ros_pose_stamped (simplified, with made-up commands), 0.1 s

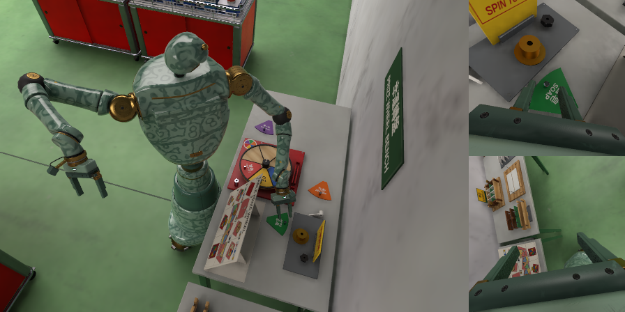R 321 -421 505, 54 2 -84, -57 -73 -37, 110. L 470 332 56, 65 -10 -76, -14 -99 0, 44. Base. Camera 1011 -176 1501, -54 23 -81, 36 93 2
right_pose: {position: {x: 0.3211, y: -0.4211, z: 0.5045}, orientation: {x: -0.895, y: 0.348, z: -0.258, w: 0.109}}
right_gripper: {position: 0.1100}
left_pose: {position: {x: 0.4703, y: 0.3316, z: 0.0555}, orientation: {x: 0.935, y: -0.065, z: 0.347, w: 0.027}}
left_gripper: {position: 0.0439}
base: {forward: 0.0000, left: 0.0000, turn_left: 0.000}

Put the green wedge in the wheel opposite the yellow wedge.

right_pose: {position: {x: 0.3208, y: -0.4211, z: 0.5047}, orientation: {x: -0.895, y: 0.348, z: -0.258, w: 0.109}}
left_pose: {position: {x: 0.4819, y: 0.3295, z: 0.0392}, orientation: {x: 0.934, y: -0.067, z: 0.350, w: 0.024}}
